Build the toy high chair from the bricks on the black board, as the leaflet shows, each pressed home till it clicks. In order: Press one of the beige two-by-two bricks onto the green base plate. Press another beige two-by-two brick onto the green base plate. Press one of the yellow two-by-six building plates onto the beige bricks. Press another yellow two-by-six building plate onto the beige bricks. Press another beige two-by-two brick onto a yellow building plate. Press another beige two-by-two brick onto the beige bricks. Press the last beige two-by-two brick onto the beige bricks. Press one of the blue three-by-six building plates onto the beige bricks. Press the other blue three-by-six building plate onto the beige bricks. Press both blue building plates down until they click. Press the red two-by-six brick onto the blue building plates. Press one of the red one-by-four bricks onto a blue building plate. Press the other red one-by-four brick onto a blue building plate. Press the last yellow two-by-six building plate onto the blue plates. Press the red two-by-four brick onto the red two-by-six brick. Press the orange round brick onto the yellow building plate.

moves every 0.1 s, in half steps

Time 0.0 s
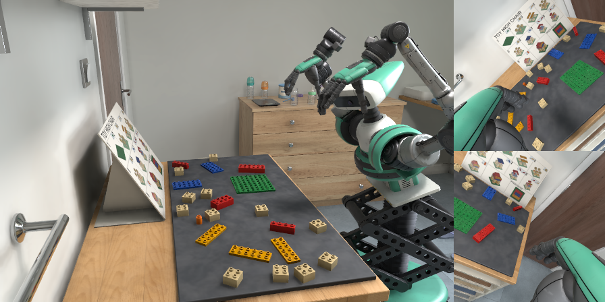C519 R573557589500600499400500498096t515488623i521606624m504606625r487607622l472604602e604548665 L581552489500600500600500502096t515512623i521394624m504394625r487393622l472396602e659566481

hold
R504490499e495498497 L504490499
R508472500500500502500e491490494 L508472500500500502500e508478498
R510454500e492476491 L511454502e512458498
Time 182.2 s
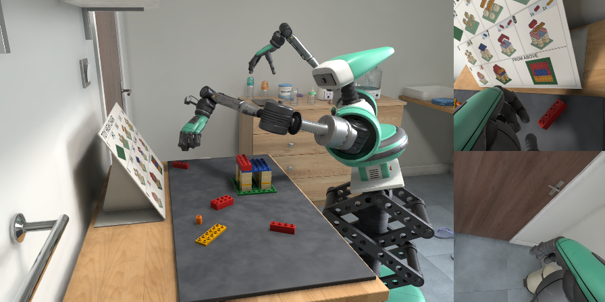C519 R544551701500600500406500533096t515488623i521606624m504606625r487607622l472604602e626559715 L465610568502600500556499583008t517470606i518436608m506456574r490460566l479461560e541567527

L433550483499452504500
L457540489499468504500
L478520494500484502500l500500499
L493506497
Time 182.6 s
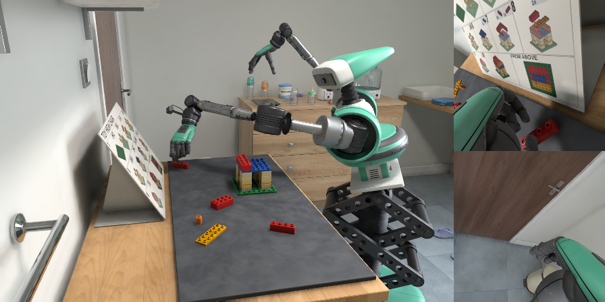C519 R544551701500600500406500533096t515488623i521606624m504606625r487607622l472604602e626559715 L457617566501600500538499593010t517471606i518436608m506456574r490460566l478461560e537572541

hold
hold
L504508501
L507516503
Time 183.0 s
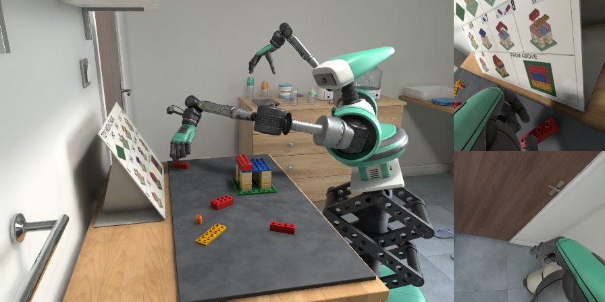C519 R544551701500600500406500533096t515488623i521606624m504606625r487607622l472604602e626559715 L457618566500600500538500593010t517471606i518436608m506456574r490460566l478461559e537572540

L505524503
L502526502
L500522500
L500512500
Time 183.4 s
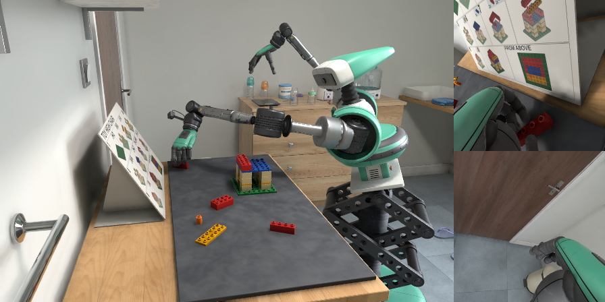C519 R544551701500600500406500533096t515488623i521606624m504606625r487607622l472604602e626559715 L457623567500600500538500593010t517471606i518436608m506456574r490460566l478461559e536575539

hold
hold
hold
Lt500496501i500506500
hold
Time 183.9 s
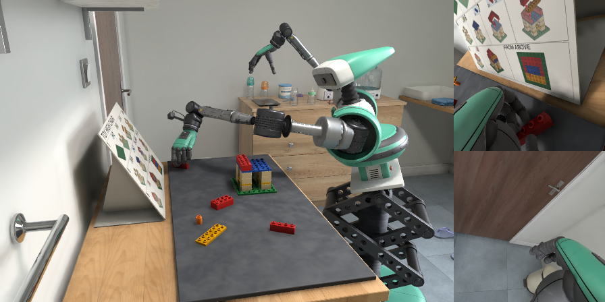C519 R544551701500600500406500533096t515488623i521606624m504606625r487607622l472604602e626559715 L458623567500600500538500593006t517469607i518439608m506456574r490460566l478461559e536575539

Lt500496500i501506499
Lt500500499i500501499
Lt501495497i502507496m500500498r500500499l501500499
Lt502488493i503513492m500500497r500500497l501500497
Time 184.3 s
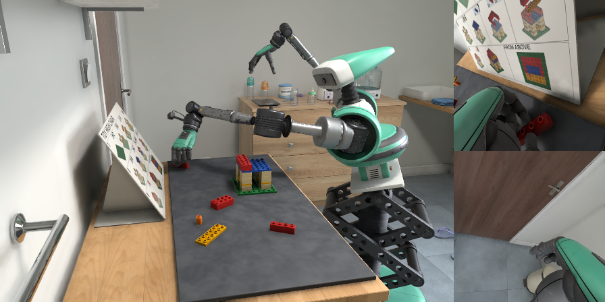C519 R544551701500600500406500533096t515488623i521606624m504606625r487607622l472604602e626559715 L458623567500600500538500593004t518468606i519441608m507456573r490460565l479461559e536575539

Lt502483491i503517489m500500497
Lm500500497r500500497l501500497
L502494502498502500500t502483491i501518489m500500497r500500497
L504484501498506500500m500500497l500500498
